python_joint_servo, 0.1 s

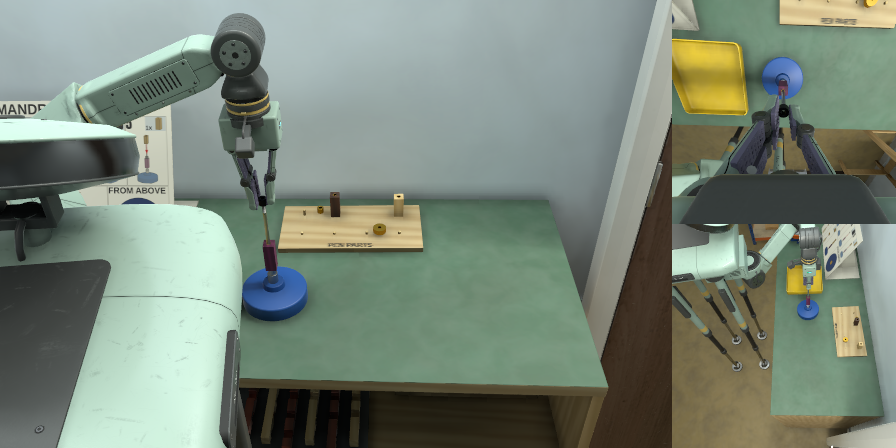R joints -32 119 52 108 47 110 90, 496 -196 230, 0 -2 -100, -9 -100 2, 12. Torso joints 609. Base. Camera -387 -277 830, 80 -3 -61, -7 -100 -4
arm.servo_j([-0.554, 2.079, 0.900, 1.882, 0.827, 1.927, 1.575])
arm.gripper.move(0.012)
torso.move(0.609)
base.move(0.000, 0.000, 0.000)

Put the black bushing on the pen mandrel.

arm.servo_j([-0.567, 2.053, 0.895, 1.912, 0.837, 1.902, 1.569])
arm.gripper.move(0.000)
